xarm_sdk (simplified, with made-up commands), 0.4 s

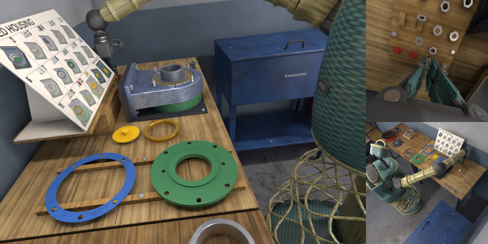R 949 -368 912, 0 0 -100, -19 98 0, 8. Base. Camera 481 559 1266, 14 -82 -55, -99 -11 -9
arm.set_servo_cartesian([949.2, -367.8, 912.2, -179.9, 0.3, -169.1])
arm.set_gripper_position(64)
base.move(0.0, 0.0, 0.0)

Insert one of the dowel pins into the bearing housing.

arm.set_servo_cartesian([916.5, -342.0, 992.9, -179.9, 0.3, -169.1])
arm.set_gripper_position(0)
